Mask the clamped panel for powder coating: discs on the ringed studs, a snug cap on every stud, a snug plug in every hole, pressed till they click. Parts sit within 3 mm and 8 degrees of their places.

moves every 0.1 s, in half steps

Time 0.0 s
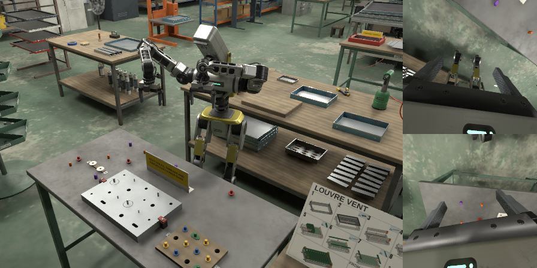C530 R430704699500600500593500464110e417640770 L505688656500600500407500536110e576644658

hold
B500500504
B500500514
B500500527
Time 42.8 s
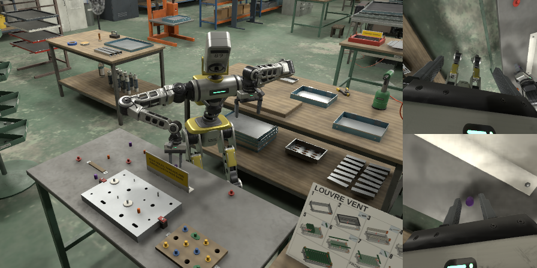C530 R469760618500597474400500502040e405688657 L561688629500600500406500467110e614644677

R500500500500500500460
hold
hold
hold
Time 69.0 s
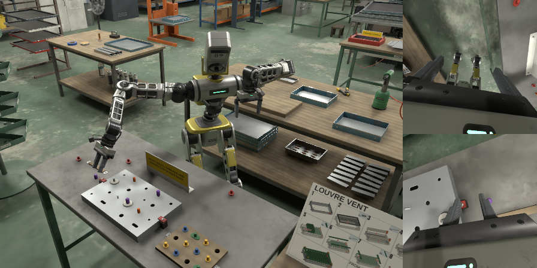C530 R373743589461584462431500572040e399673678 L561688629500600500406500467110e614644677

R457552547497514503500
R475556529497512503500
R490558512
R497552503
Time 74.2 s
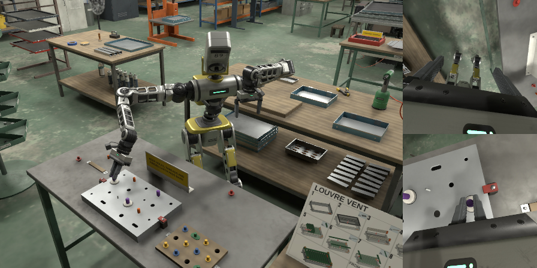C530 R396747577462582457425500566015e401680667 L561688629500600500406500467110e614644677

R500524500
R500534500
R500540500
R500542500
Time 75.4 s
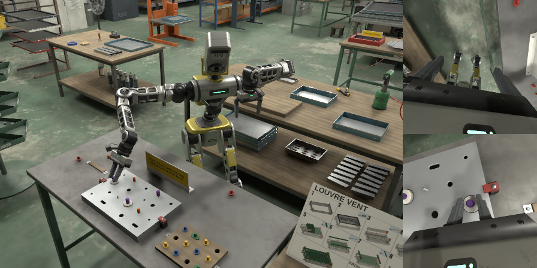C530 R396749577462582457425500566028e401680667 L561688629500600500406500467110e614644677

hold
R500496500
R500478500
R499458504500500500508
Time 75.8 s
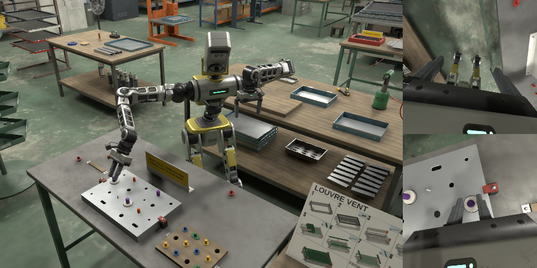C530 R396745577462582457425500566029e401679667 L561688629500600500406500467110e614644677

R489450528500504500500e491486532
R480454554500508500500e490472552
R469470579500512500500e491456569
R463486598503514500500e496450575
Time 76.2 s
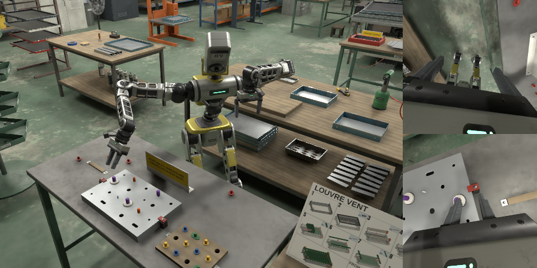C530 R391737590459582459430500571036e399673678 L561688629500600500406500467110e614644677

R461498606501516498500e500452582
R461504606500516500500e506456585
R462510605500514500500
R462514605500514500500
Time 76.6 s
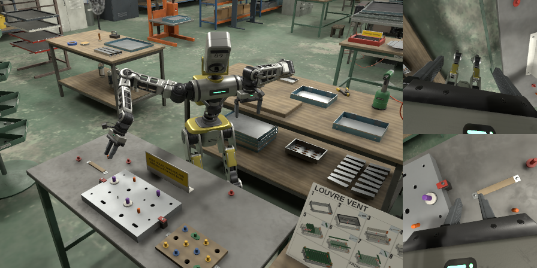C530 R383738611455582464437500578036e400663696 L561688629500600500406500467110e614644677

R461520604500514500500
R462526602501514498500
R465536596501514498500
R469546584500514500500
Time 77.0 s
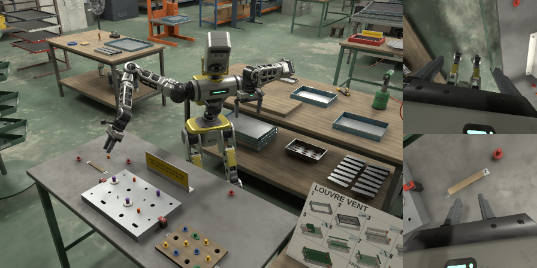C530 R374745635452582469447501585036e404658710 L561688629500600500406500467110e614644677

R477556560502512501500
R487560536502510501500
R494556516
R499548504
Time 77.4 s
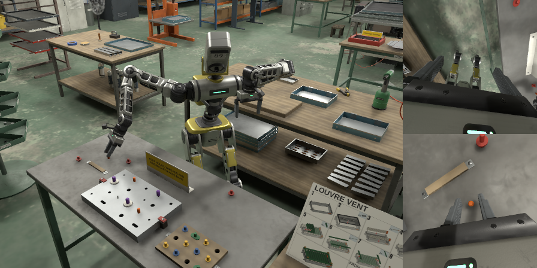C530 R372757642450582472452500587036e403664712 L561688629500600500406500467110e614644677

R500528500
hold
hold
hold
R500500500
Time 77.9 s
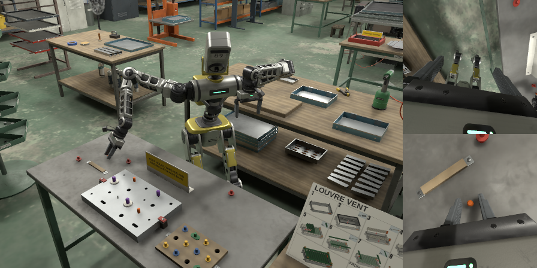C530 R372759642449582472452500588036e402666711 L561688629500600500406500467110e614644677

R500500500500500500463
hold
hold
hold
R500498500
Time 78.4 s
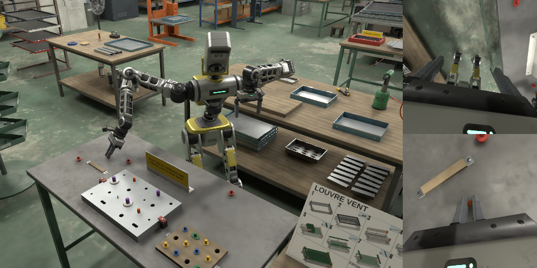C530 R372759642449582472452500588012e402666711 L561688629500600500406500467110e614644677

R500480500
R501458498
R506444484500496500500
R514440465500490500500
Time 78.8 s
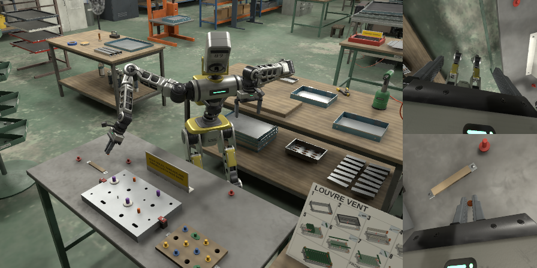C530 R373750640450582471450500587012e404661712 L561688629500600500406500467110e614644677

R525448440500486500500
R534458418500486500500
R540468408500486500500
R540476405500484500500
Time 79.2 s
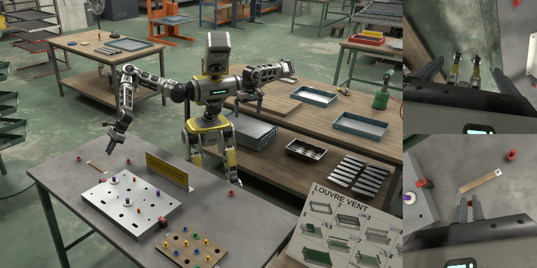C530 R381741622454582466441500581012e402660705 L561688629500600500406500467110e614644677

R540480405498484499500
R540484405498484499500
R541488403500484500500
R541492403500486500500
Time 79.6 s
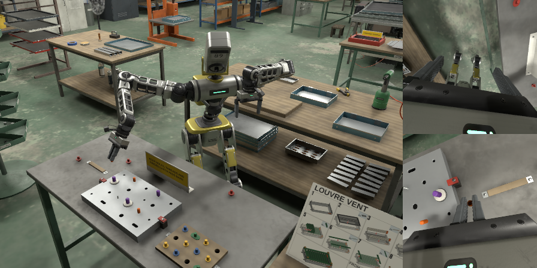C530 R388738604458582462433500574012e399665690 L561688629500600500406500467110e614644677

R543494405499486502500
R543494405499484502500
R541496403500484500500
R541500403500484500500
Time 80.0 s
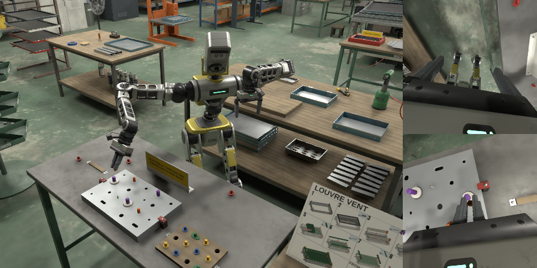C530 R399737580463582457424500565012e399675674 L561688629500600500406500467110e614644677

R541504403499486502500
R541506403497486500500
R539510412498486499500
R534516424499486502500
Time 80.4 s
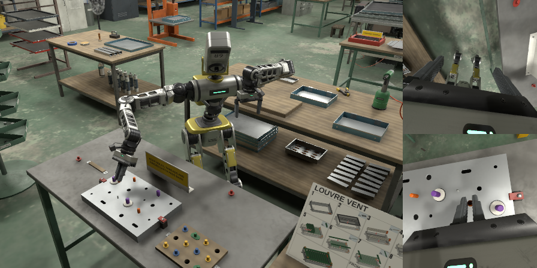C530 R406739562468582453418500557012e405687657 L561688629500600500406500467110e614644677

R525526440499488502500
R517530459497492500500
R509520481
R504508495500498500500
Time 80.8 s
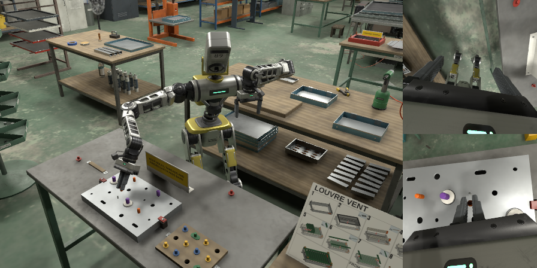C530 R411744553470582451415500552012e409692650 L561688629500600500406500467110e614644677

hold
hold
R487500481e509498487
R476502463
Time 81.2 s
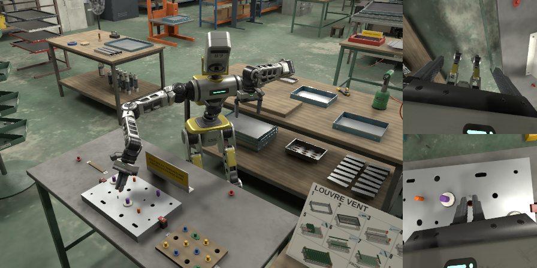C530 R409744550471582451414500552012e410692648 L561688629500600500406500467110e614644677

R482506469
R492510485
R497510495
R498512499
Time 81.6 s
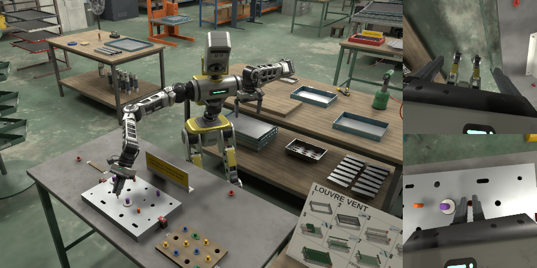C530 R407746547471582451414500552012e413694645 L561688629500600500406500467110e614644677

R500514500
R500514500
R500510500
hold
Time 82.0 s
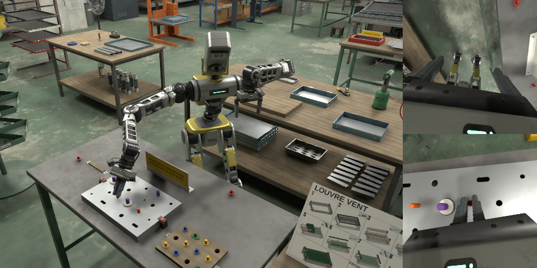C530 R407749547471582451414500552012e413695645 L561688629500600500406500467110e614644677

hold
hold
R500508500
R500518500
R500532500
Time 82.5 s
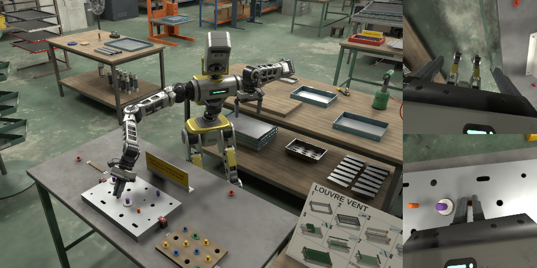C530 R407750547470581450414501552012e414695645 L561688629500600500406500467110e614644677

R500544500
R499548502
hold
hold
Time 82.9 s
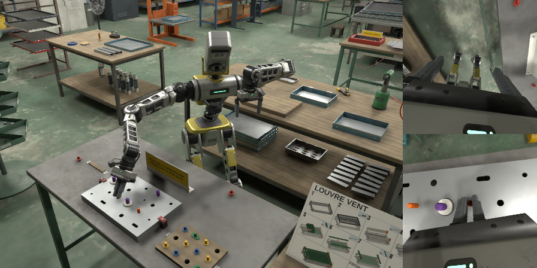C530 R407751547470580448414501552012e413696645 L562688630500600500406500467110e614644677

R499544502
R500540500
R500522500
R500504500507500498513
R500500500
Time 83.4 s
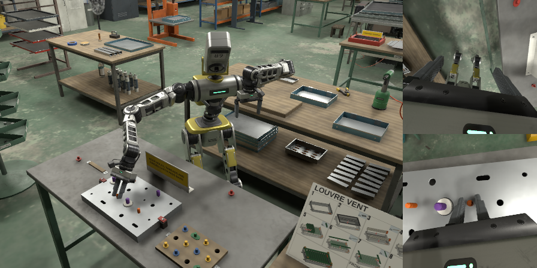C530 R407751547470582450414500552025e413696645 L561688629500600500406500467110e614644677

R498496499
hold
R500494500
R500478500
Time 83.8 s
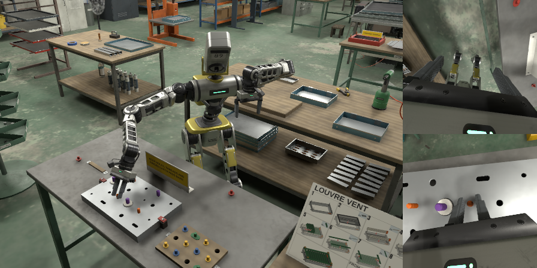C530 R407750547471582451414500552025e413695645 L561688629500600500406500467110e614644677

R497458503500500500509
R482452521500502500500
R465458544500506500500
R447468565500508500500
